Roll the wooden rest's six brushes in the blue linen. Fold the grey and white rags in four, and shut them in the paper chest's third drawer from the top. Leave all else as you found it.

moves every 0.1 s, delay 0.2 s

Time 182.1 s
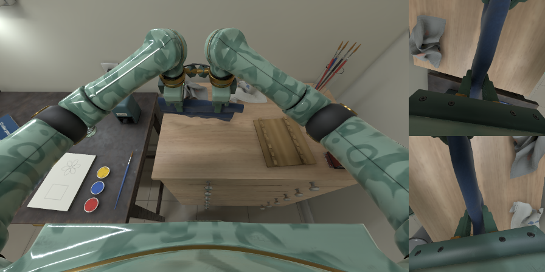C558 R512601342500599514500486599024e572570300 L480602342500599514499514401021e421570299 E500558

R500500528482500500500 L500499529482500500500
R500500537482500500500 L500499537481499500500
R500499528484499500500 L500499528484499500500
R500498513491499500500 L500498513491500500500
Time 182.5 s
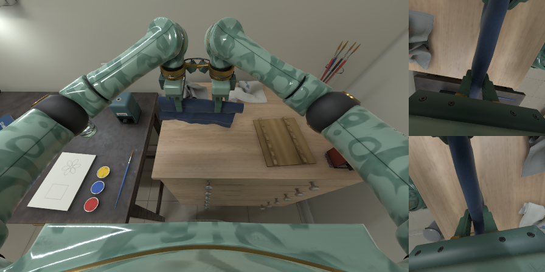C558 R512601343500600493501507600024e568563304 L480602343500600493499493400021e426564303 E500558

hold
R500499500500500500500
L500499500501499500500
hold
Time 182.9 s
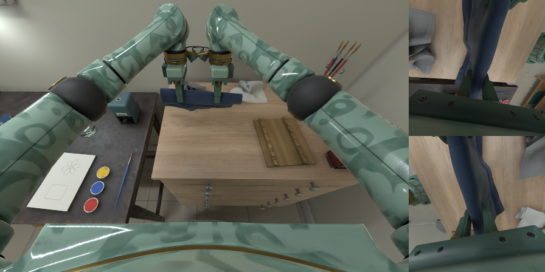C558 R512601350500597477500523597024e556557306 L480602351500597477499477403021e437558306 E500558

L500499499
hold
hold
hold
